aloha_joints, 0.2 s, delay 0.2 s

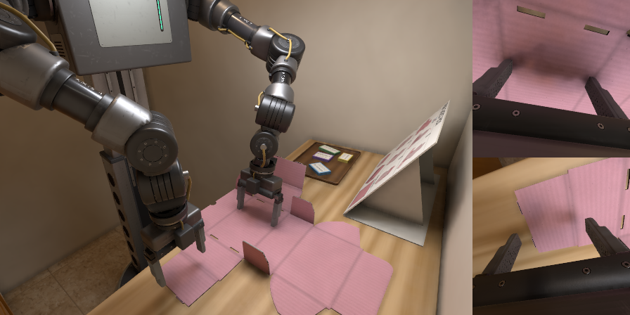R joints 78 18 -125 79 -48 -3 -30, 517 -182 49, 0 5 -100, -6 100 5, 96. L joints 65 13 -107 72 -52 -12 61, 498 80 16, 1 -17 -98, 100 7 0, 110. Torso joints 930. Base. Camera 887 -366 488, -65 62 -45, 70 71 -3
[1.135, 0.219, -1.863, 1.256, -0.912, -0.203, 1.062, 1.00, 1.363, 0.307, -2.176, 1.381, -0.835, -0.054, -0.528, 0.88, 0.930, 0.000, 0.000, 0.000]

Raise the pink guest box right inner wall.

[1.115, 0.211, -1.873, 1.221, -0.891, -0.194, 1.038, 1.00, 1.269, 0.271, -2.132, 1.255, -0.837, -0.062, -0.603, 0.88, 0.929, 0.000, 0.000, 0.000]
